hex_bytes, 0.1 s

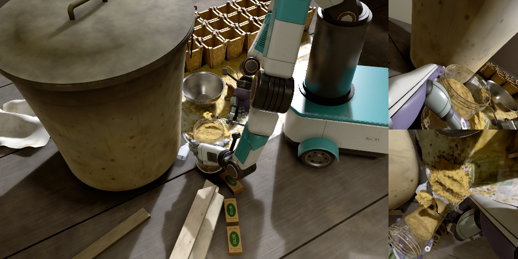R 88 1085 1070, -29 10 -95, -9 99 14, 0, tips 16 41 121, 24 53 121, 6 55 122, -8 29 64, -17 31 56. L 4 1070 961, 5 44 90, 100 -6 -2, 93, tips 11 11 120, 22 -113 114, 3 -106 122, -13 -105 119, -28 -97 101. Camera 1204, -3 72 69, 100 4 0

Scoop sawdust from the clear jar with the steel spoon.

8027F67FC800800800FFF80080080080080080080080080080080080080080080080080180080080080005F800800800800800800800800800800800800800800800
